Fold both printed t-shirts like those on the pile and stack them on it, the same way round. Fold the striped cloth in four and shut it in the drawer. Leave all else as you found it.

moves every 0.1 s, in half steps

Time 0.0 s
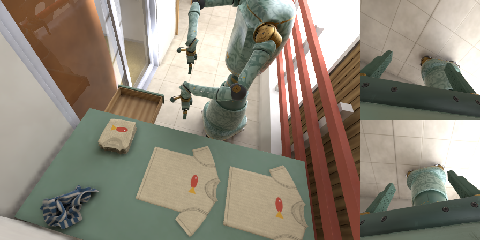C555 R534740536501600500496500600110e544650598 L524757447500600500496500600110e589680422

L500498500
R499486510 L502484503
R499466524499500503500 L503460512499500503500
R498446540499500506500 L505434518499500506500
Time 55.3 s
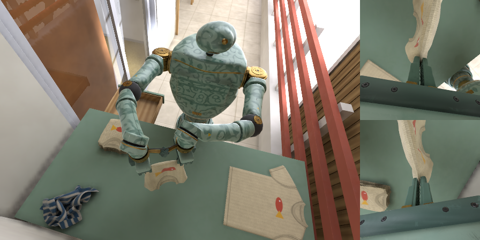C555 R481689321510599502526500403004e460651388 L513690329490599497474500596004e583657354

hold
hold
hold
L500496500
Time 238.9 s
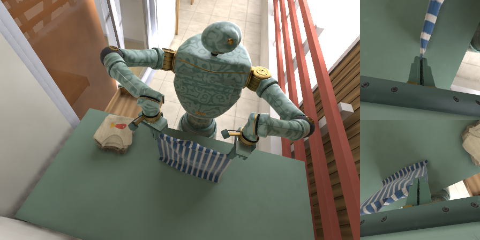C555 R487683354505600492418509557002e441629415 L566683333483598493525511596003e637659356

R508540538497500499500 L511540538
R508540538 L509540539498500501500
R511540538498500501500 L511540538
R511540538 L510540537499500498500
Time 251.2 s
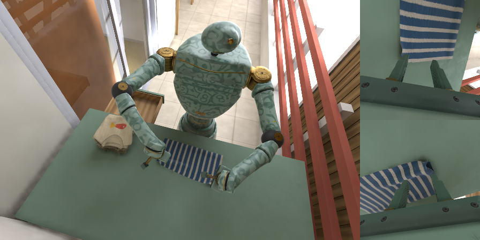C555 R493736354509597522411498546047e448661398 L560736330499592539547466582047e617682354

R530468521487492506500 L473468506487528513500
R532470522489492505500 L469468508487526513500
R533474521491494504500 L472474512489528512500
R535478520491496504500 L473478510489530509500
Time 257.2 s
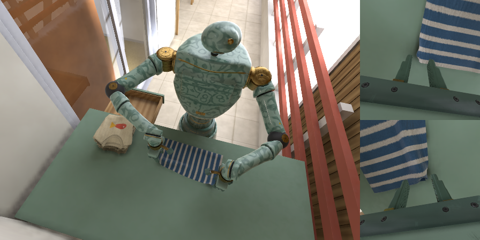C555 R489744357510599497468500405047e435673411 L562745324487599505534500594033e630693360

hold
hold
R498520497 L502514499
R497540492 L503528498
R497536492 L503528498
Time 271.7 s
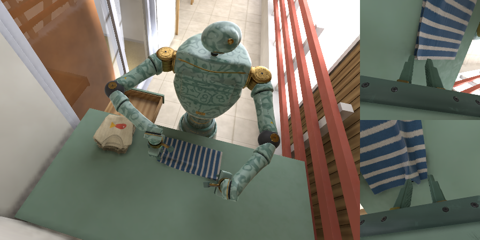C555 R489743359511599498471501404033e434673411 L564743329499587549526453584024e614685354

R513484506500518500500 L488480503493516507500
R519476507500526500500 L483472504489524512500
R522474507500532500500 L481468503487528513500
R524472508500534500500 L479466504487528513500
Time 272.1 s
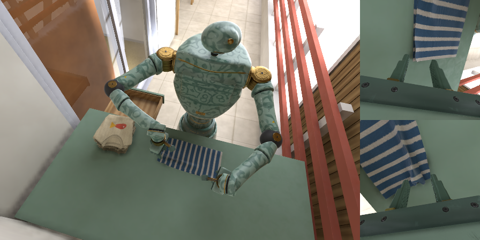C555 R493739360510599496457501410044e435670410 L562739329499590543540460583044e616683354

R525472510500534500500 L476468507487528513500
R528472510500532500500 L474468508486530514500
R532474512500532500500 L471470510486530514500
R533478514500534500500 L472476512489530512500e494496499
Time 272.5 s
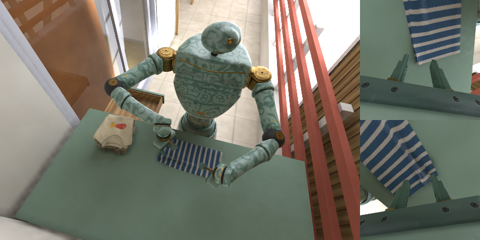C555 R499733362508599493433500425044e437665407 L555731331498594533563476573044e617680353

R533480514502534499500 L472480512492532510500
R534482516502532499500 L473482513493534507500
R535486517500532500500 L476484514493534507500
R539486520499534498500 L474486515494534506500
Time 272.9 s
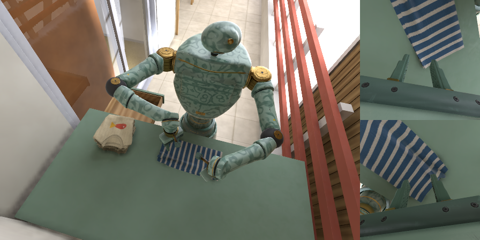C555 R506729365506600492419500442044e441660404 L550728333500596528579483559044e614677353

R542486520499534498500 L472488516494534506500
R540488521500534500500 L471488517494534506500
R540488521502534499500 L469490518494534506500
R542488520502532499500 L469490518493534504500
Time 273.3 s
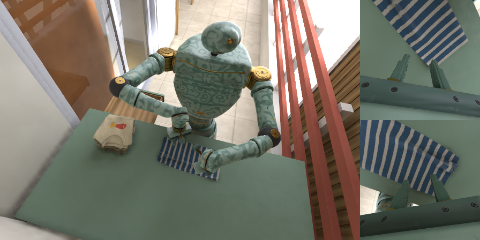C555 R515726370504599491405500468044e447655399 L543725336502597523594490534044e609675352

R542488520500532500500 L469488518492534506500
R540488521500534500500 L469488518493534507500
R543486522500534500500 L469490518494534506500
R543488522500534500500 L468490517494534506500
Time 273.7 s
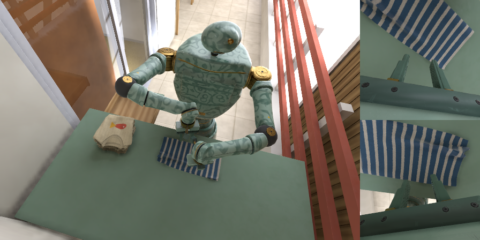C555 R525724374501599490400500492044e456648394 L536723340504598518599495509044e604672352

R540490521501534497500 L468488517494534506500
R540488521501532497500 L471488517493534507500
R540488521500532500500 L471490517493534507500
R534490516500526500500 L476492514495526503500
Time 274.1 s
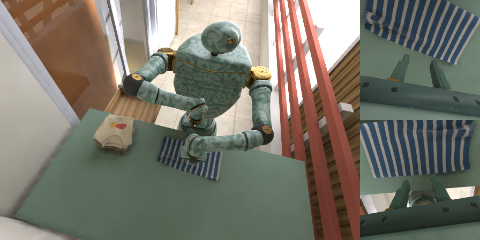C555 R532722378499599490401500514044e467642391 L530721343503599512599499486044e599670352

R525492512500518500500 L481492510497518502500
R512496507500510500500 L489494505497510502500
L497498502
hold
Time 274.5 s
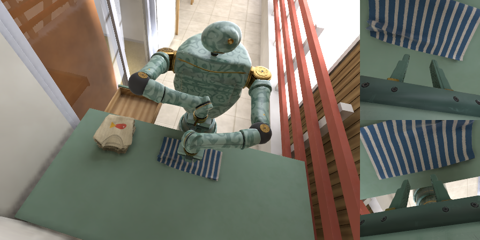C555 R537721380497599490403500526044e471640390 L527720345503600509597500474044e597668353

hold
R500522500 L499522503
R500548500 L499548506500502500500
R499572498499502498500 L500570507e499552506
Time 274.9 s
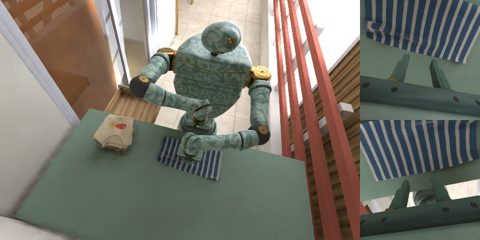C555 R537728379497599490403500526044e471643388 L527727345503600509596500473044e597672353

R501584497 L500584507500502500500
R502590499500502500500 L498590508
R500588500500502500500 L500586507500502500500
R499572498 L500570507
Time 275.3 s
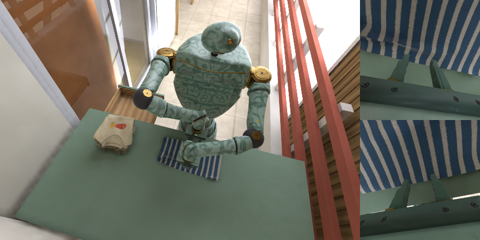C555 R537745379497600491404500528044e474657385 L527744347503599510596500472044e596684355

R499552498 L499552506
R500532500 L499534503
R501518502 L501520502
R501512502500502500500 L501512502
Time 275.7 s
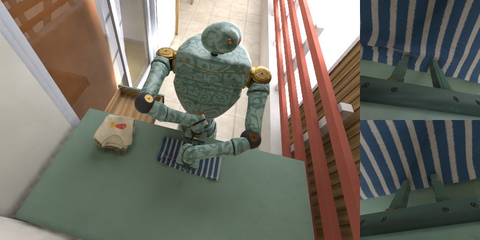C555 R536754379497599490404500528044e474664385 L527753347503599510596500472044e595688357

R500510500 L500510500
hold
hold
R500504500
hold
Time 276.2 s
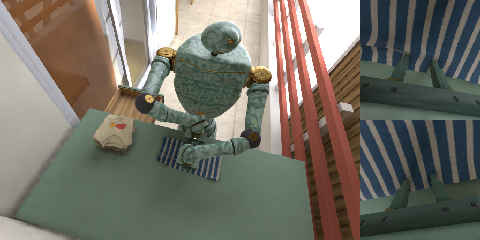C555 R536754379497599490404500528044e475665385 L527753347503599510596500472044e595689357

R500504500500500500493 L500506500501502502493
hold
L501506502500500500493
R498504501499500498493
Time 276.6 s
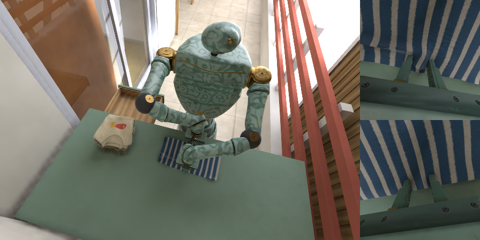C555 R537754379497599490404500528037e475664385 L527753347503599510596500472031e595689357

L501506502500500500493
R498504501500500500493
L500506500503500501493
R500504500502500499493
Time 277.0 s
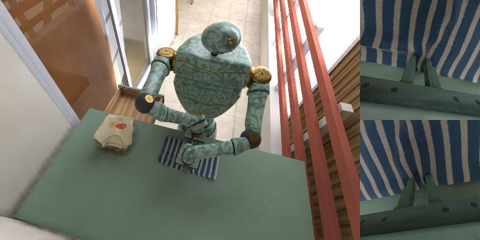C555 R536754379497599490404500529024e475664385 L526753347503600509596500472018e595689357

L502506499500500500493
R500504500500500500493
L502506499500500500495
R501504502500500500496
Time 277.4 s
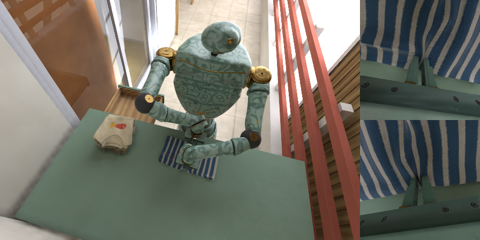C555 R536754379497599490404500529011e475665385 L526753347503599510596500472008e595689357

L500506500500500500497
R501504502502500499497
L500506500500500500497
hold
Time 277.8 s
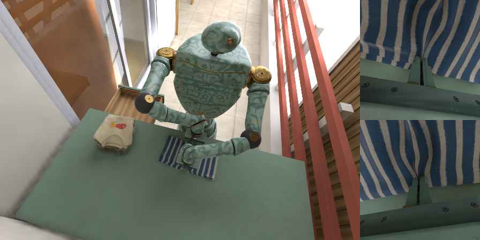C555 R536754379497599490404500529002e474665385 L527753347503600509596500472002e595689357

hold
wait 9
R499494503 L500496500
R499484503 L501486502
R500472500 L500472500
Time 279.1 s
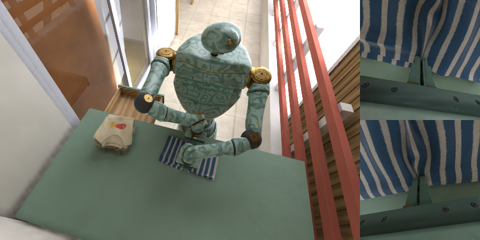C555 R536752379498600491404500529002e474663385 L527752347503599510596500472002e595688357

R500462500 L501462502
R501460502 L501462502
R501462502 L500464500
R500470500 L500470500
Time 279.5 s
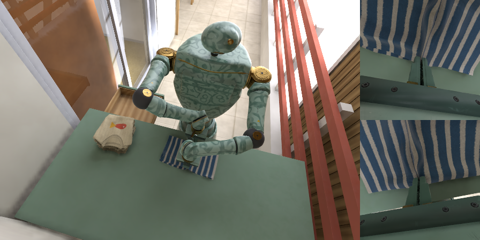C555 R536745379498600491404500529002e473657385 L527745347503600510596500472002e596684355

R500478500 L500478500
R498488501 L501488502
hold
R501500502
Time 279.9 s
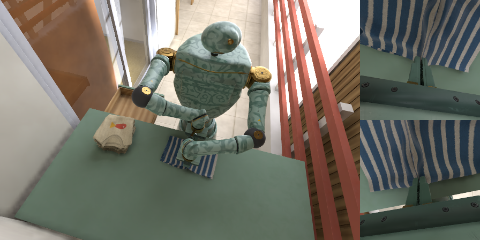C555 R536742379498600491404500529002e473655386 L527742347503599510596500472002e596682355

hold
hold
R500506500 L501508502
R501514502 L503516501
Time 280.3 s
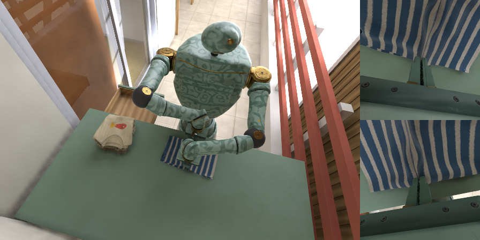C555 R536742379498600491404500529002e473655386 L527742347503599510596500472002e596682355

R503520501 L507522500
R503522501 L509524499
R503520501 L507522500
R503516501 L506516501
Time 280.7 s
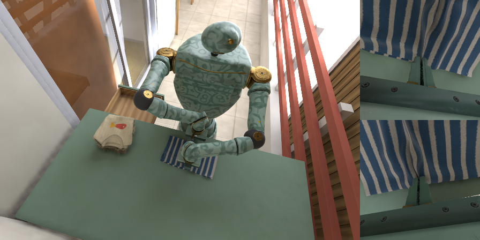C555 R537747379498600491404500529002e474659385 L528748347503599510596500472002e597685355

hold
R500502500
hold
hold
L500500500500500500540
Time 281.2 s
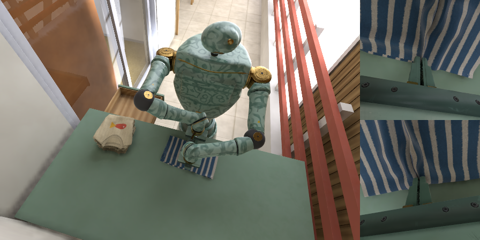C555 R537748379498600491404500529002e474659385 L529748347503599510596500472002e598685356

L502500499500500500540
L501502502500500500536
L502506503
L501512504
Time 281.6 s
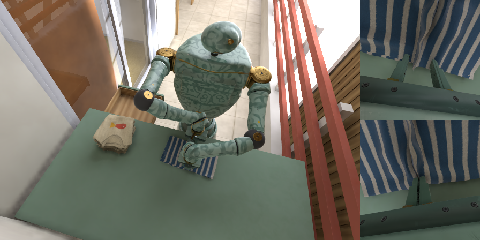C555 R537748379498600491404500529002e474659385 L529749347503599510596500472044e598686356

L501514504
L501516502
L501516502
L501516502
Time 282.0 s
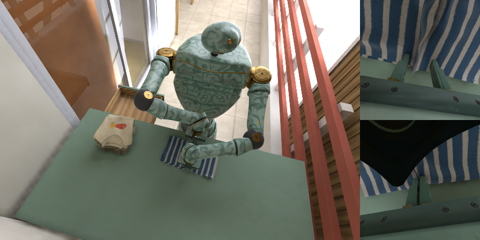C555 R537748379498600491404500529002e474659385 L529753348503599510596500472044e598688356

L500512500
L500508500
hold
hold
hold
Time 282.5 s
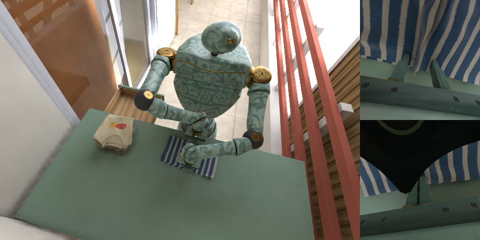C555 R537748379498600491404500529002e474660385 L529753348503599509596500472044e597688357

L500508500501500502493
hold
L499508503501502502493
hold
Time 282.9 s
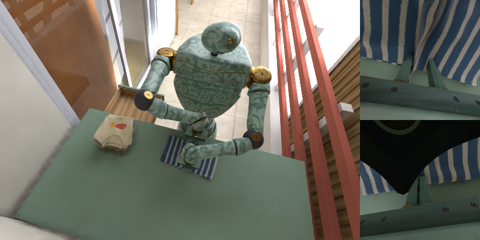C555 R537748379498600491404500529002e474660385 L529753347503600509596500472031e598688356

L498508501500500500493
hold
L499506503501500502493
hold
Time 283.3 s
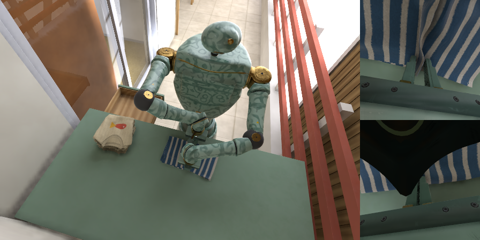C555 R537748379498600491404500529002e474660385 L529753347503600509596499472018e597688356

L499508503503500501493
hold
L499508503500500500495
hold
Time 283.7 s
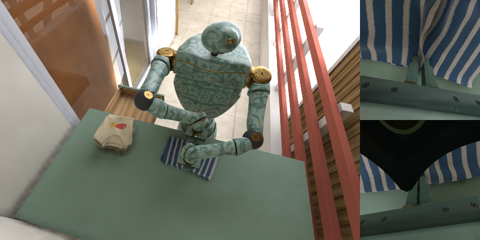C555 R537748379498600491404500529002e474659385 L529753348503600509596500472008e597688356

L501508502500500500497
hold
L503508501503500501497
hold
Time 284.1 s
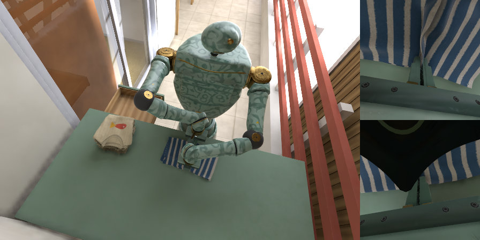C555 R537748379498600491404500529002e474659385 L529753348503599510596500472003e597688356

hold
hold
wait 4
R500490500 L503498501
R500480500 L503486501
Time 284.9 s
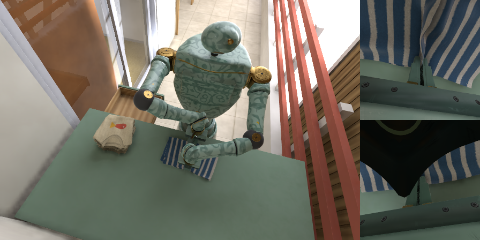C555 R537747379498600491404501529002e474659385 L529753348503599510596500472003e598688356

R503472501 L500472500
R503466501 L500460500
R503464501 L501456502e504482495
R501466502 L501460502
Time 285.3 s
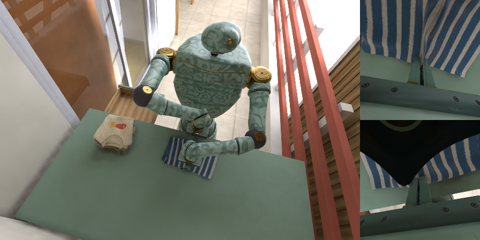C555 R537740379498600491404501529002e474654386 L529744348503599510596500472003e598684355

R501472502 L501468502
R500480500 L500476500
R500490500 L498486501
hold
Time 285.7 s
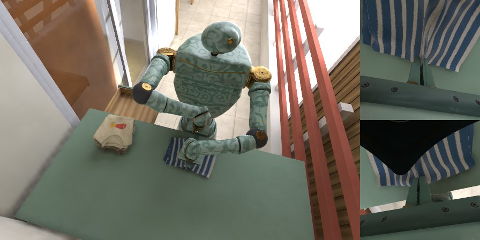C555 R537736379498600491404501529002e473650386 L529740348503599510596500472003e599682354

hold
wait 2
R500498500498500501540 L501498502500500500539
R500494500 L501494502
R501490502 L500484500
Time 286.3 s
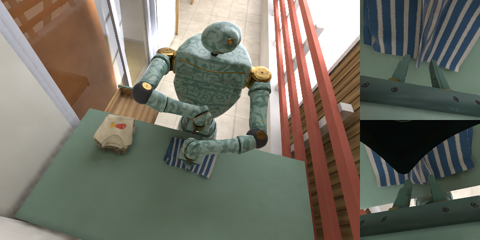C555 R537735378497599490404500529042e474649386 L529739348503599510596500472042e599681354

R503486501 L502476499
R515482497 L511468495498502501500
R532482491500504500500e527496494 L523464492498506501500
R554486484500506500500 L542470484500506500500
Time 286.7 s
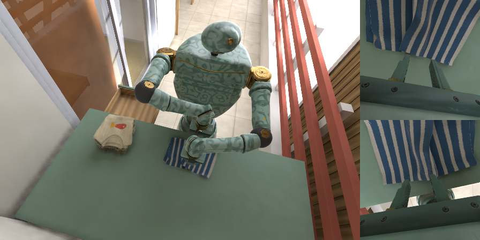C555 R542732377497599490405500531042e477648386 L532733346502600509595501469042e601677353

R569494478500506500500 L559484477502506499500
R577502475500506500500 L567498475500506500500
R576512476500506500500 L567510475500506500500
R569526478500506500500 L561528479499506498500
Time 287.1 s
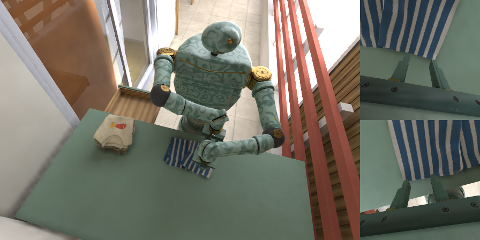C555 R558733372496599491406499535042e492650383 L546733341503599510594500465042e614675352

R559540480499506498500 L553540482499506498500
R541542485499504498500 L539540486
R526534492 L523534492500502500500
R511520498 L509520496500502500500
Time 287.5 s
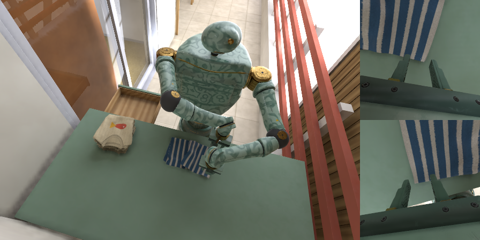C555 R566741369496600491407500537042e503657383 L553741338504599510593500463042e620679353

hold
hold
R500498500 L499498503
R502506499 L499504503
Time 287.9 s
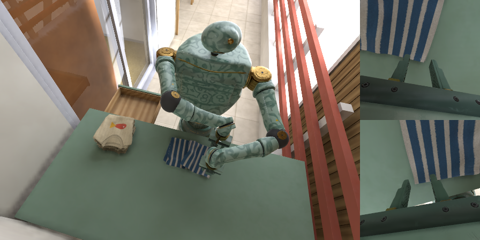C555 R566742369496599491407500537042e503658383 L554742338504599509593500462042e621679353

R504538499501502502500e512536499 L504536502501500502500
R507568500502502503500e517574501 L507566503502502503500
R506558501e511564502 L506556501501502504500
R501530502499500503500e504532502 L501528502499500503500
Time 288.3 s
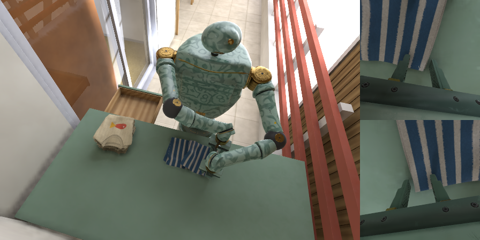C555 R568752369494600492407498538042e505669383 L555752338502599511592502462042e621685355

R499514503498500501500 L498512501
R499510503 L499510503
R500506500 L500506500
hold
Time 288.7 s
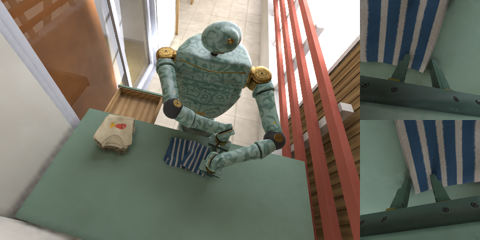C555 R567754369494599492407497538042e505670383 L554754338501599510592503462042e621686355

hold
hold
R496502501500500500493 L497504502502500499493
R492502503 L493504504
R494504502499500498496 L493504504499500498497
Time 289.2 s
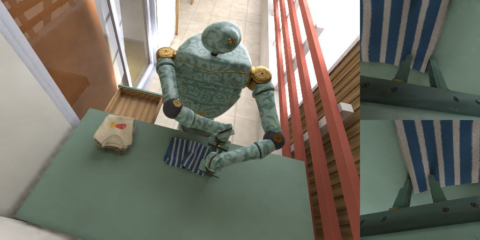C555 R567754369493599492407497538035e505670383 L554754338501599511592503462034e621687355

L497504502
R498504501
hold
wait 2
R494504502502500499493 L497504502502500499493
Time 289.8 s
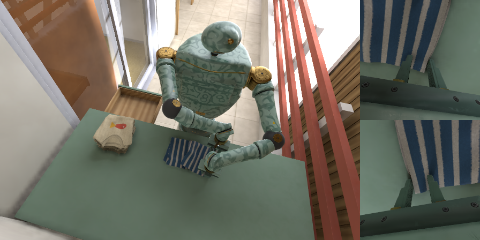C555 R567754369494599491407498538031e504670383 L553754339501599510592503462032e620687355

R491504504 L493504504
R492504503500500500497 L495504503500500500496
hold
hold
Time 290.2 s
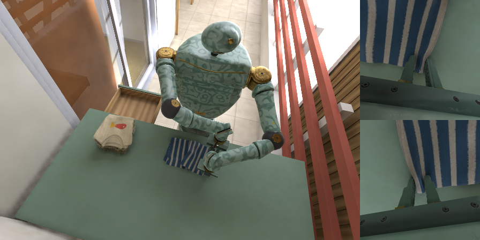C555 R565754370494599492407497538021e503670383 L552754339501599510592503462021e620687355

hold
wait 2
R494504502500500500493 L495504503501500497493
R491504504 L491504504
R492504503500500500497 L495504503500500500497
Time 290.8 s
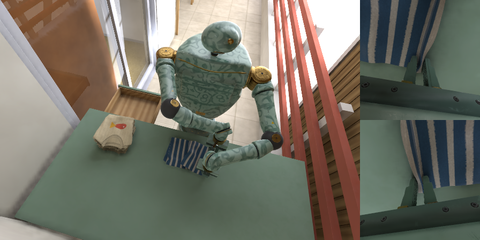C555 R565754370494599492407498538014e502670383 L551754340502599510592502462014e618687355

hold
hold
hold
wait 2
R495504503500500500494 L497504502502500499494
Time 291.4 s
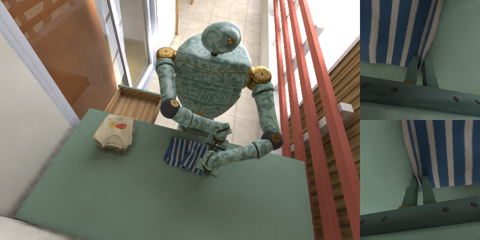C555 R564754370494599492407497538011e502670383 L551754340501599510592503462011e619687355

R492504503500500500494 L495504503502500499494
hold
hold
hold
